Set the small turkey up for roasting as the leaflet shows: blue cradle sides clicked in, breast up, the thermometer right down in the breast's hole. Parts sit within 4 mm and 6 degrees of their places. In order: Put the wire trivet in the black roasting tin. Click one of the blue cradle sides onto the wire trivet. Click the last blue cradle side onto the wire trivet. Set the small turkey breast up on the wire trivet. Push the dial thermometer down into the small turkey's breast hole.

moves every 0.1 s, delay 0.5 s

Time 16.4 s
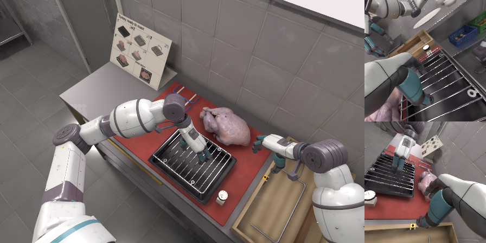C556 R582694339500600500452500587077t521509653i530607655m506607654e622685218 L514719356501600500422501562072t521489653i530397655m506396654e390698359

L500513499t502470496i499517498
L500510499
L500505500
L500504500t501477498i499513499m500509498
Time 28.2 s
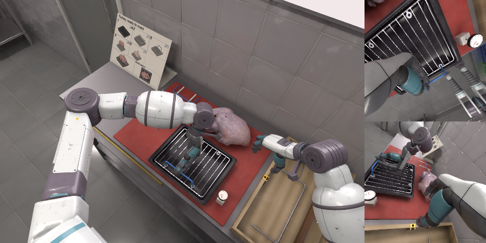C556 R582693339500600500452500587077t521509653i530607655m506607654e622685218 L500718338442534426479406474000t521455654i529435654m506434654e412660373

hold
hold
L500501500t502484495i500509496m501504498
L500503500501500499500t502486496i500507497
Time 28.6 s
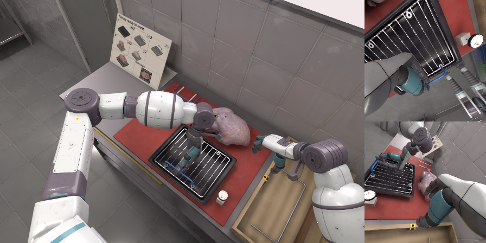C556 R582694339500600500452500587077t521509653i530607655m506607654e622685218 L500718338442534426479406474000t521455654i529435654m506434654e412660373

L501506501t501488497m500503499
L501509502i500506498
L501511502t502487497i500504499m500501500
L501512502i500501500
L500512502t502482495i500498500
L499511501t502480495m500499500
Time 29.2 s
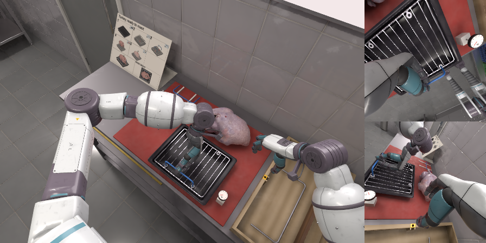C556 R582693339500600500452500587077t521509653i530607655m506607654e622685218 L500718338442535426478406473001t521457654i529436654m506435653e412660373

L499509500t502479495
Li500499501
hold
hold
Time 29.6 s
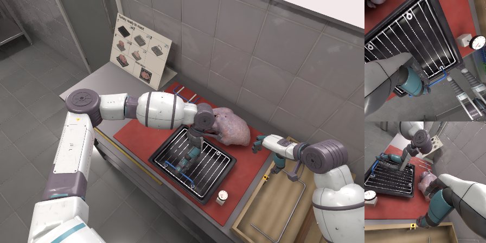C556 R582693339500600500452500587077t521509653i530607655m506607654e622685218 L501720339442534426478406473006t520465656i529440652m506437653e413661373

L498507500t502479495i500499500m500496501
L498506500t502485496i501494501m500492502
L498502499t502492497i501488501m500487502
L498498499t502495498i500487501
